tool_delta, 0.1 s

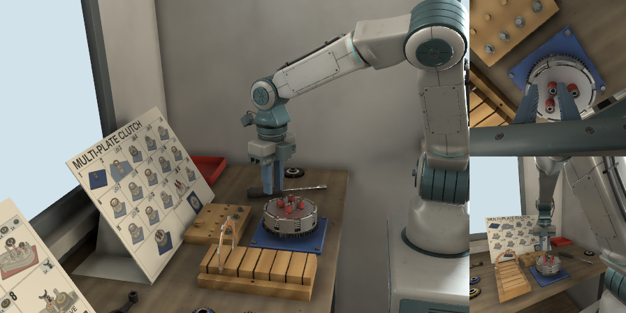R 64 460 1010, -1 100 1, 73 0 68, 25. Base. Camera 1402, -2 35 94, 100 6 0

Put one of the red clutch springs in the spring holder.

R487506505499500519500 B500500500
